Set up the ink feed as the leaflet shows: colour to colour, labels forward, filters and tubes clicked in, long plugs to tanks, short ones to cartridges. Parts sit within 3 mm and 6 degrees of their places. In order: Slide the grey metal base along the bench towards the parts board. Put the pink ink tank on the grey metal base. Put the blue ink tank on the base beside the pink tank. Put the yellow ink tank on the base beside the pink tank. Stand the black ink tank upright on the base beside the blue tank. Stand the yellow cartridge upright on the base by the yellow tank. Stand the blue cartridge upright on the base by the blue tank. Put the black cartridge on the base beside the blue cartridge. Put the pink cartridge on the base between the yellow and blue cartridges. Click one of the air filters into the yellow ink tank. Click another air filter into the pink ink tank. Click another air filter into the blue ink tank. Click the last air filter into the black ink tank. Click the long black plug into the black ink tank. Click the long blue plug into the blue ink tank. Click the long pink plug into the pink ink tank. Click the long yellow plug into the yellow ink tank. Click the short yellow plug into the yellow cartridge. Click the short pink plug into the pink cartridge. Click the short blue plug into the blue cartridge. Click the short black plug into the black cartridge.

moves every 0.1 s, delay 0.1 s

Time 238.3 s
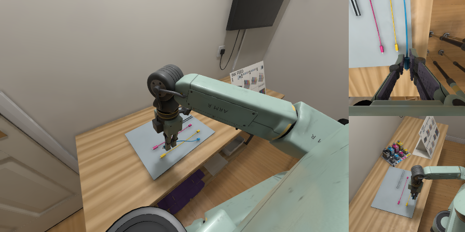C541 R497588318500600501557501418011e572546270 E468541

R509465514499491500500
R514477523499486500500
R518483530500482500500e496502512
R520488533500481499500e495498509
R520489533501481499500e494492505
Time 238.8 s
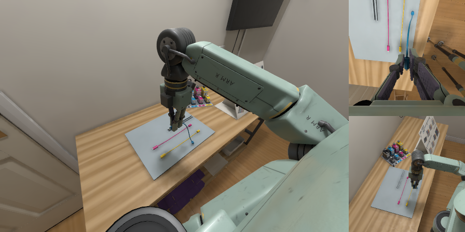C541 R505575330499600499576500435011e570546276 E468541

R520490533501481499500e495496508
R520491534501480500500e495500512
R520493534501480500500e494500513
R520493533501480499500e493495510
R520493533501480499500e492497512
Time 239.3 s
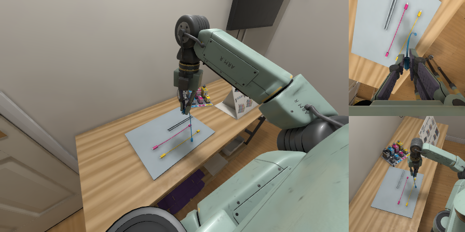C541 R515571347499600499594500466011e567545282 E468541

R520494533501481499500e492500515
R521496534501481500500e491499515
R521496534501480500500
R521496533501480499500
R520497533501480499500e487498517
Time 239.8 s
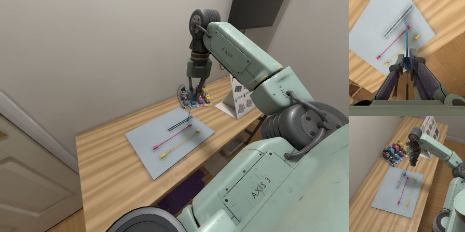C541 R526568364499600499600501500011e561545291 E468541

R520498534501480499500e485497518
R520498534501480500500
R519498532501481500500
R518499529501480499500
R511499518502468499500
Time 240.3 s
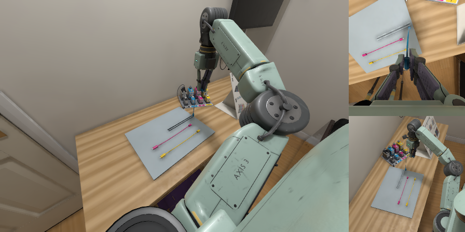C541 R536567381499600499593501536011e553545302 E468541

R504499507502455499500
R501499501501449499500
R500500500500449500500e500500500
R500501500500448500500
R500500500500448500500
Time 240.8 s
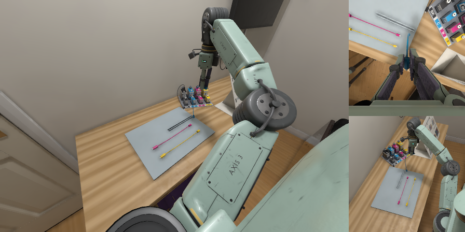C541 R537567383500600500533500594011e552546303 E468541

R500500500500447500500e499498501
R500500501500452500500
R500499500500469500500
R500500500500488500500
R500500500
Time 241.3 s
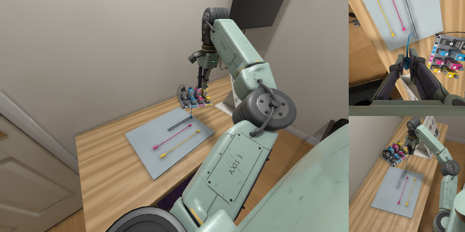C541 R537567383500600500468500595011e552546303 E468541

hold
R500500500500500500500
hold
R499501500500499501500
R497505502500498503500e501500499
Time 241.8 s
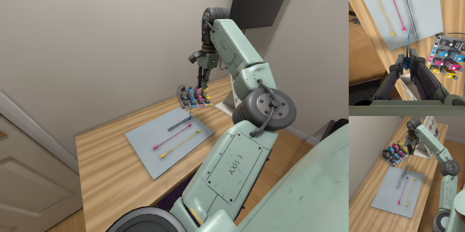C541 R537567383500600500467500594011e552546303 E468541

R494511506501497505500e502501499
R490517509501496509500e503503499
R486520511502495513500e504505499
R484520512502496517500e505507498
R482517512503498521500e507509498
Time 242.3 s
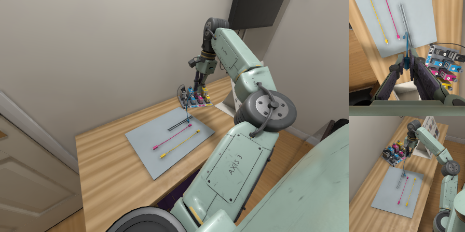C541 R531575387482598501461492592011e553547303 E468541

R481514512503501525500e509509496
R482508512504505529500e513511492
R485502513505510533500e519515486
R491495514507515535500e525516479
R498490514509519535500e530516470
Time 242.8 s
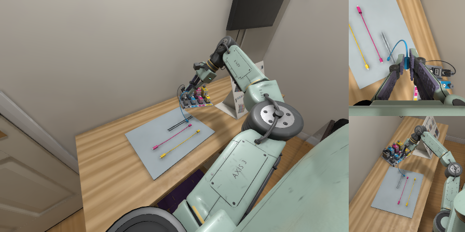C541 R523578394436576514483468593011e561554297 E468541

R506487513510521533500e532519462
R514486513512522529500e530518460
R520487512512522525500e526516459
R524489511512522521500e522515461
R528491509512521517500e518515465
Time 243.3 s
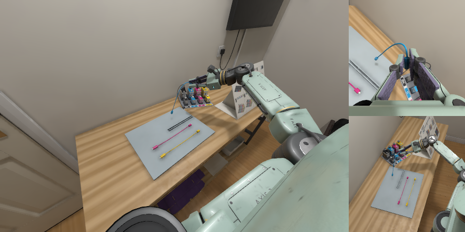C541 R529572401422533553537455581011e574562278 E468541

R532494507512520514500e515517468
R534497506511519512500e512518472
R533500505510517509500e510520477
R532502504509516507500e508521480
R527503502507513505500e506519484
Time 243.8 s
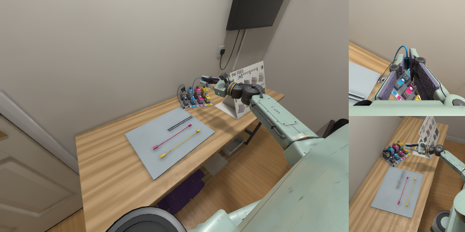C541 R546571404440506580568452555011e580571265 E468541

R521504501505510504500e504516488
R513502500503506503500e502508493
Re501504497
R501500500
hold
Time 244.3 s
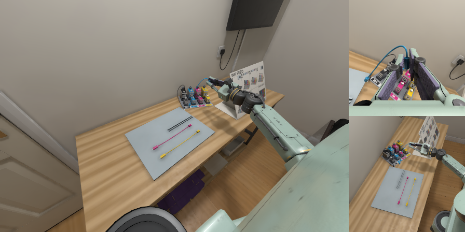C541 R552573404448500585575452546011e581577261 E468541

hold
hold
R500502500
R501513500496500506500
R502525500492500513500
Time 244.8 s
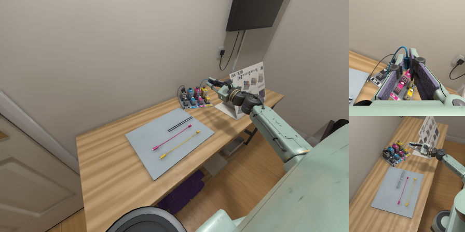C541 R552576404448500585576456547011e581578262 E468541

R503532500490500516500
R502533503490500517500
R498533514490500516500
R493532525491500515500
R489531534492500513500e490512535
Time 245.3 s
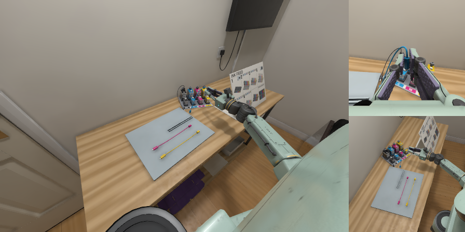C541 R552593410447500585584488552011e580587267 E468541

R488526539494501510500
R485517544496501505500
R482510547498501502500
R482505547
R482503546
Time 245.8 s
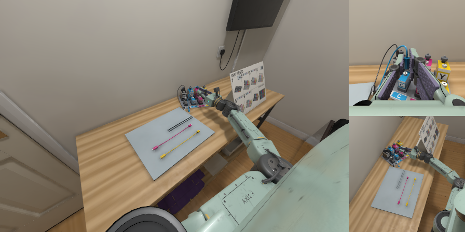C541 R544601432447500585585500553011e570591291 E468541

R483502541501501499500
R485502535
R488501528501501499500e475499529
R491500522501501499500
R495498512
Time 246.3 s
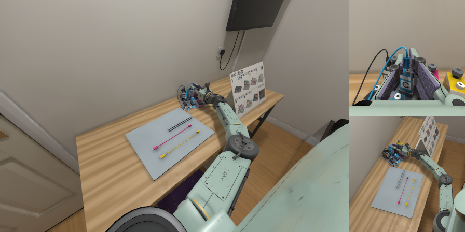C541 R537603449447500585585498553011e556592308 E468541

hold
hold
hold
R500500500
hold
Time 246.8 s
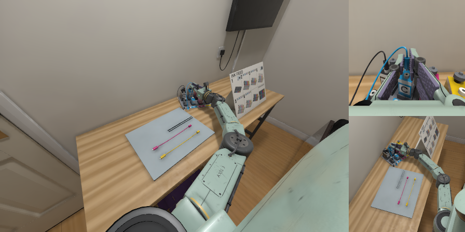C541 R536602450448500585585498552011e555592309 E468541

R500501500
R500503500
R500505500501500500500
R500506500
R500505500
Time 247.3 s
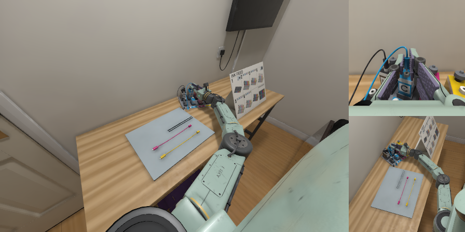C541 R536604450448499585585498552011e555593309 E468541

R500503500
hold
hold
hold
hold
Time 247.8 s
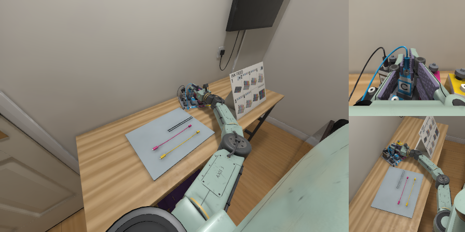C541 R536605450448499585585498552011e554594309 E468541

R500501500
R500502500
R500503500
R500503500
R500504500
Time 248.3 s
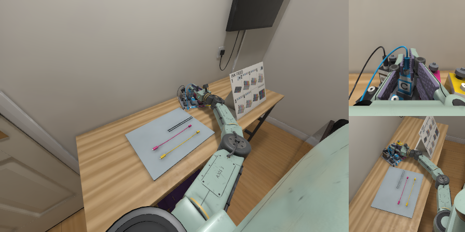C541 R536605450448499585585498552011e554594310 E468541

R500505500
R500505500
hold
hold
R500507500
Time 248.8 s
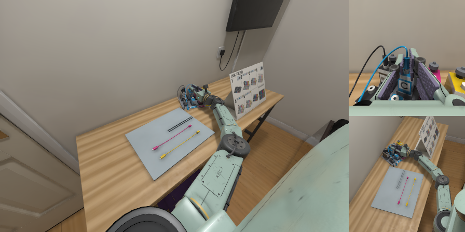C541 R536606450448498585585497552011e554595310 E468541

R500509500
R500510501
R500510501
hold
hold
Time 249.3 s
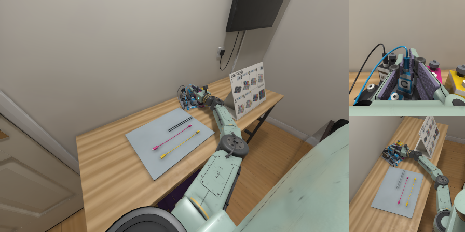C541 R536607451448498585585498552011e553596310 E468541

R500504500
R500502500
R500499500499500500500
R500497500
hold
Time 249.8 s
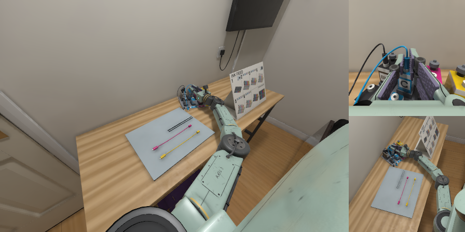C541 R536607450448499585585498552011e554595309 E468541

R500497500
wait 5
R500499500
hold
hold
R500501500
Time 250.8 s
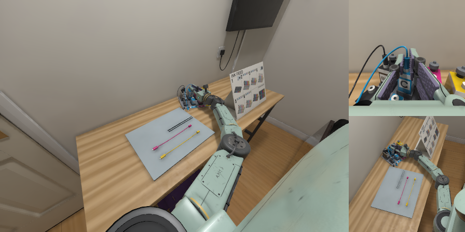C541 R536606450448499585585498552011e554595310 E468541

R500503500500500500511
R500503500
hold
hold
R501501498
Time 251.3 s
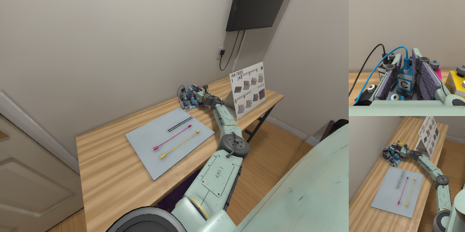C541 R536607450448499585585498552022e554595310 E468541

R505500492
R510499484
R514496476
R518492471
R521484466e529487466
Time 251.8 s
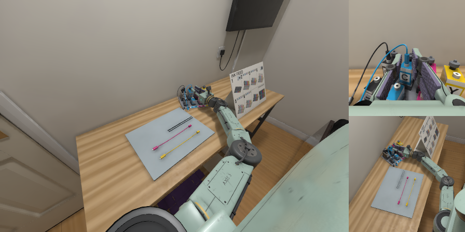C541 R542605441448499586586498552022e563595299 E468541

R522478465
R521470467
R518465471
R513466477
R511471482
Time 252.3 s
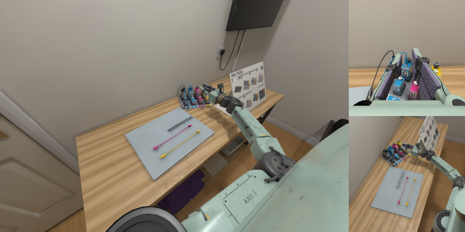C541 R552590425448499586586498552022e574584283 E468541

R506483490
R502494497
R500500500
hold
hold
hold
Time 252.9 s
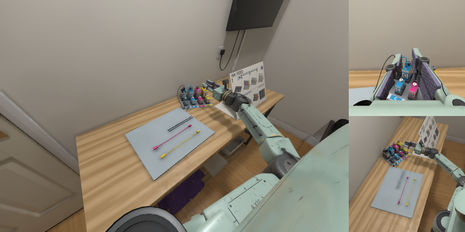C541 R553586423448499585585498552022e576582281 E468541

hold
Re498523501
Re497539501
R501501500500500500500e496534502
Re495526503
Re494525504
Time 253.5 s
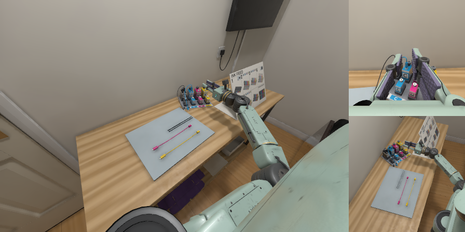C541 R553586423447499585585498553022e574595281 E468541

Re492526505
Re491525506
Re489526507
Re487527508
Re486525509
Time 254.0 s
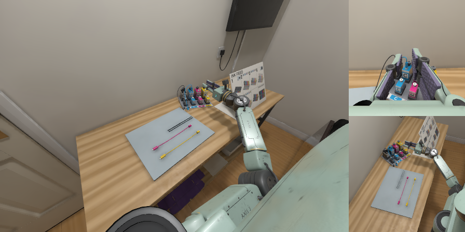C541 R553586423447499585585498553022e569609284 E468541

Re485524510
Re484522511
R495502495495501497500e495509501
R490504489489502493500e510492489
R486503484485503491500
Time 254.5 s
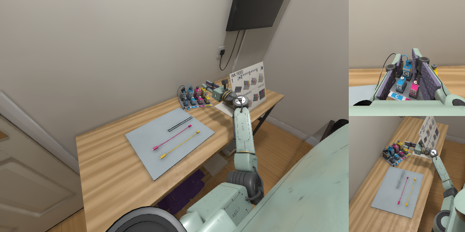C541 R551587421449507586586498552022e566615285 E468541

R485505482483503491500
R485506483483504491500
R485506483483505491500
R484506482483506492500
R485506481483507492500
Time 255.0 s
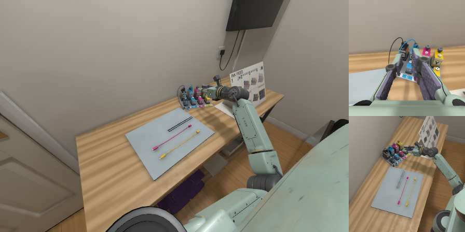C541 R543590412460540582590498544022e575598277 E468541

R485507481483507493500
R485506482483508494500
R484506482483508494500
R484506481483509494500
R484506481484509495500
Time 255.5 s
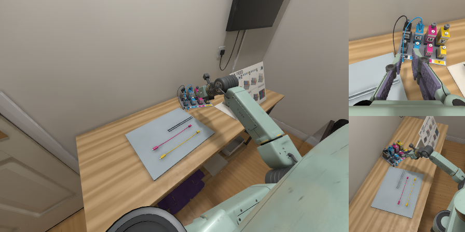C541 R535593402478567571595499531022e577579276 E468541

R484506481484510496500
R484506480483511497500e492478514
R483507480483511497500e490481517
R483507480484511498500
R483507480484512498500
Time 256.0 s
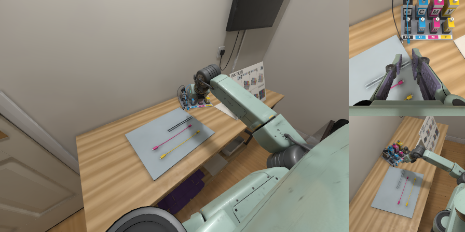C541 R527596391495586552599499511022e573566283 E468541

R483507479485512499500
R482507479485512500500
R481508478486513501500
R481508478486514502500
R480509477487514502500
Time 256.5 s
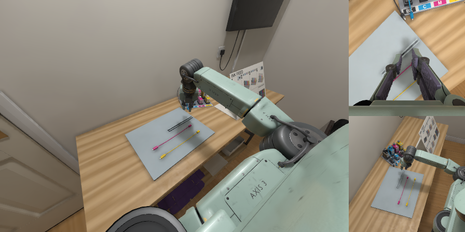C541 R517600380504596528599500488022e567558290 E468541

R480509477487514502500
R478510476488515503500
R478510475489515504500
R477511473490516504500
R476511472491517504500
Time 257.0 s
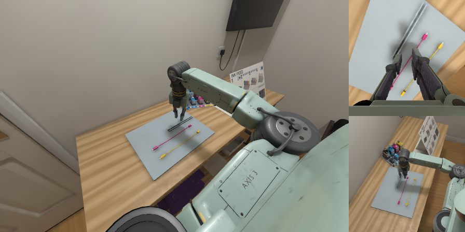C541 R506606367503600507592500461022e564556295 E468541

R472513470493518503500
R471515468496518502500
R469516465498519502500
R468517464499519501500e501500500
R468518465500516501500
